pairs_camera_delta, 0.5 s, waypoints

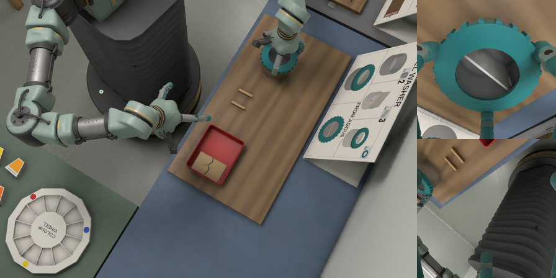R -81 -72 1240, 34 -12 93, -93 -18 32, 142, tips 0 -82 147, 71 41 147, -71 41 147. L 230 -270 1440, 0 28 96, -68 -71 21, 108, tips 0 62 147, 53 -30 147, -54 -30 147. Base. Camera 1397, 0 -28 -96

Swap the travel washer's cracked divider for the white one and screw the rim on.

R: position x=+0 y=+0 z=+0 rotation rx=+0.0 ry=+0.0 rz=+0.0 thumb thumb_x=+0 thumb_y=+0 thumb_z=+0 index index_x=+0 index_y=+0 index_z=+0 middle middle_x=+0 middle_y=-1 middle_z=+0 | L: position x=+0 y=+3 z=+8 rotation rx=-0.1 ry=+13.4 rz=+45.9 grip=-15 thumb thumb_x=+0 thumb_y=-34 thumb_z=-4 index index_x=-45 index_y=+26 index_z=-11 middle middle_x=+46 middle_y=+25 middle_z=-10 | base forward=+0 left=+0 turn_left=+0.0
